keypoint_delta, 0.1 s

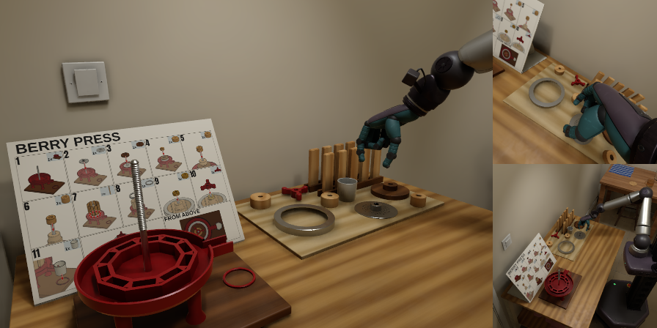R 286 230 772, -22 96 -18, -61 0 79, 30, tips 15 15 124, 15 77 125, 6 44 74, -10 40 66, -21 39 60. Base. Camera 402, -1 29 96, 100 3 0

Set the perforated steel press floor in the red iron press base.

R537545547468490492481490488t500505499i500495500m500500499r500500499l500500499 B500500500
